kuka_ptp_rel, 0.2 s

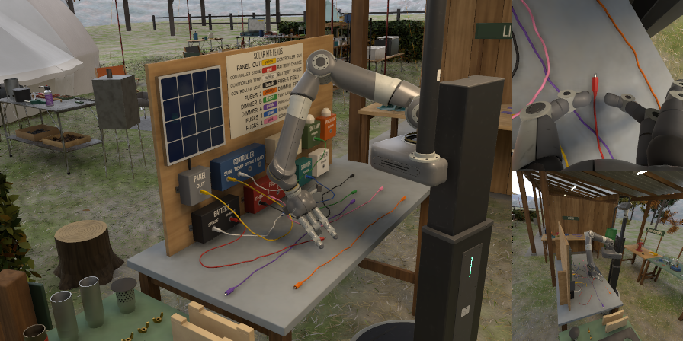R joints -27 65 34 107 151 -61 124, 275 305 43, -22 -37 -90, -95 31 10, 21, tips 0 -23 158, 30 123 158, 0 21 160, -30 125 157. Torso joints 896. Base. Camera -923 1364 851, 78 -53 -33, -57 -82 -4

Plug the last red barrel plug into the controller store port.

PTP_REL {A1 0.03, A2 0.98, A3 -0.30, A4 -0.24, A5 -0.86, A6 0.76, A7 -0.67}
GRIP(20.5)
